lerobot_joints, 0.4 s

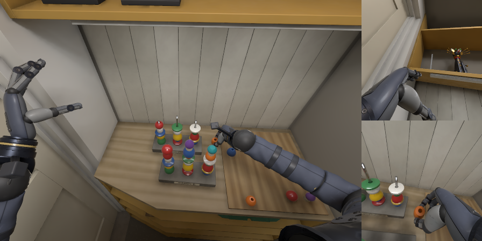R joints 9 50 -31 113 15 -63 87, 512 -284 179, 21 31 -93, 82 -57 0, 15, tips 15 25 124, 16 65 125, 7 44 64, -10 41 57, -21 40 52. L joints 3 34 -4 132 -11 -10 89, 517 182 554, 72 -69 -3, -41 -39 -82, 96, tips 15 12 123, 21 -106 124, 4 -106 125, -13 -107 122, -28 -104 102. Torso joints 897. Camera 127 -20 788, 66 -17 -73, -25 -97 0
{"right_j1.pos": 8.9, "right_j2.pos": 50.0, "right_j3.pos": -30.6, "right_j4.pos": 113.2, "right_j5.pos": 14.7, "right_j6.pos": -62.8, "right_j7.pos": 86.6, "right_grip.pos": 15, "right_thumb_x.pos": 15.0, "right_thumb_y.pos": 24.6, "right_thumb_z.pos": 124.3, "right_index_x.pos": 15.9, "right_index_y.pos": 65.0, "right_index_z.pos": 125.2, "right_middle_x.pos": 6.7, "right_middle_y.pos": 43.8, "right_middle_z.pos": 64.2, "right_ring_x.pos": -9.6, "right_ring_y.pos": 41.1, "right_ring_z.pos": 57.1, "right_little_x.pos": -21.3, "right_little_y.pos": 40.2, "right_little_z.pos": 51.6, "left_j1.pos": 3.4, "left_j2.pos": 33.6, "left_j3.pos": -4.4, "left_j4.pos": 131.6, "left_j5.pos": -11.2, "left_j6.pos": -10.1, "left_j7.pos": 88.5, "left_grip.pos": 100, "left_thumb_x.pos": 15.1, "left_thumb_y.pos": 12.0, "left_thumb_z.pos": 123.1, "left_index_x.pos": 21.1, "left_index_y.pos": -105.7, "left_index_z.pos": 124.2, "left_middle_x.pos": 4.0, "left_middle_y.pos": -106.2, "left_middle_z.pos": 125.3, "left_ring_x.pos": -12.5, "left_ring_y.pos": -106.9, "left_ring_z.pos": 121.5, "left_little_x.pos": -28.1, "left_little_y.pos": -104.4, "left_little_z.pos": 102.2, "t1.pos": 896.9}

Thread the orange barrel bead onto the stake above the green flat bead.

{"right_j1.pos": 24.1, "right_j2.pos": 40.2, "right_j3.pos": -34.6, "right_j4.pos": 111.3, "right_j5.pos": 16.4, "right_j6.pos": -76.6, "right_j7.pos": 82.8, "right_grip.pos": 0, "right_thumb_x.pos": 16.2, "right_thumb_y.pos": 42.0, "right_thumb_z.pos": 120.1, "right_index_x.pos": 18.0, "right_index_y.pos": 48.8, "right_index_z.pos": 120.1, "right_middle_x.pos": 6.7, "right_middle_y.pos": 44.6, "right_middle_z.pos": 63.0, "right_ring_x.pos": -10.4, "right_ring_y.pos": 41.8, "right_ring_z.pos": 56.5, "right_little_x.pos": -21.5, "right_little_y.pos": 41.7, "right_little_z.pos": 51.2, "left_j1.pos": 3.7, "left_j2.pos": 33.8, "left_j3.pos": -4.4, "left_j4.pos": 131.7, "left_j5.pos": -11.1, "left_j6.pos": -10.4, "left_j7.pos": 88.6, "left_grip.pos": 100, "left_thumb_x.pos": 15.1, "left_thumb_y.pos": 12.0, "left_thumb_z.pos": 123.1, "left_index_x.pos": 21.1, "left_index_y.pos": -105.7, "left_index_z.pos": 124.2, "left_middle_x.pos": 4.0, "left_middle_y.pos": -106.2, "left_middle_z.pos": 125.3, "left_ring_x.pos": -12.5, "left_ring_y.pos": -106.9, "left_ring_z.pos": 121.5, "left_little_x.pos": -28.1, "left_little_y.pos": -104.4, "left_little_z.pos": 102.2, "t1.pos": 895.4}
